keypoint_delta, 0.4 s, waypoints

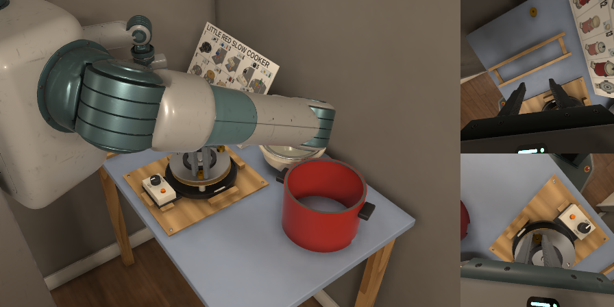R -101 870 965, 0 100 -1, -94 1 34, 25. L -271 812 1224, 0 100 1, 95 0 32, 64. Base. Camera 961, -1 64 77, 100 2 0

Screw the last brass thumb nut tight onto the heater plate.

R499500500509500547492499452 L500500500500499499500500500 B500500500
